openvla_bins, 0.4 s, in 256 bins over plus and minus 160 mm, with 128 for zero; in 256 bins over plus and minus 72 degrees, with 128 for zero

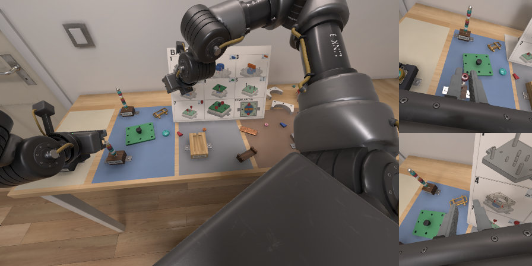R -97 -171 570, -43 -1 90, 81 -43 38, 29. L -300 3 453, -8 -21 97, 100 -7 6, 14. Base. Head -35 48. Camera 490, 0 -66 -75

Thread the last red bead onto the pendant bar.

128 128 128 128 128 128 68 128 133 133 128 128 128 0 128 128 128 128 128
